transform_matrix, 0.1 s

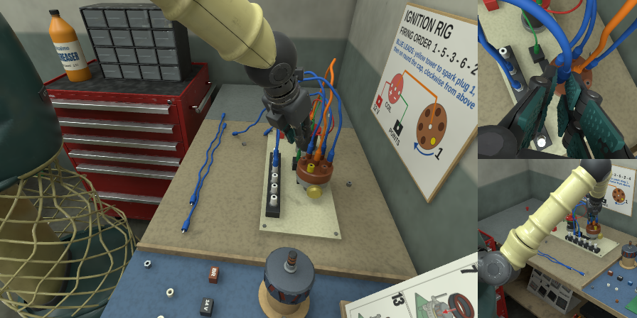R 812 -446 206, 49 21 -84, 38 -92 0, 13. Base. Camera 506 -868 520, 27 74 -61, 94 -35 -1
matrix: 0.780 0.385 0.494 0.812 0.323 -0.923 0.209 -0.446 0.537 -0.003 -0.844 0.206; gripper: 0.013
base: 0.000 0.000 0.000

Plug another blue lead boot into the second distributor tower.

matrix: 0.761 0.368 0.534 0.824 0.304 -0.930 0.209 -0.447 0.573 0.003 -0.819 0.196; gripper: 0.000
